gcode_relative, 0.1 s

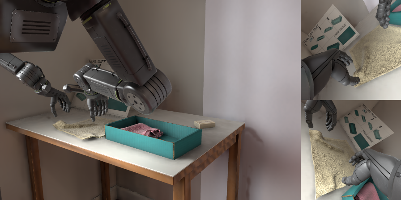R 390 60 818, 9 7 -99, 87 48 11, 45, tips 12 10 104, 17 68 106, 4 68 106, -11 69 102, -23 71 92. L 376 236 814, 11 -1 -99, -99 4 -11, 46, tips 12 -10 104, 17 -68 105, 3 -69 106, -11 -69 102, -23 -71 92. Base. Camera -332 -656 1082, 82 53 -20, 54 -84 -1

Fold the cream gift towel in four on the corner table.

T1 G91 G1 X6.0 Y-1.1 Z0.2 A-0.4 B0.7 C-4.0 S45.8
T2 G91 G1 X9.3 Y-1.3 Z0.8 A-0.1 B1.3 C-0.3 S45.9
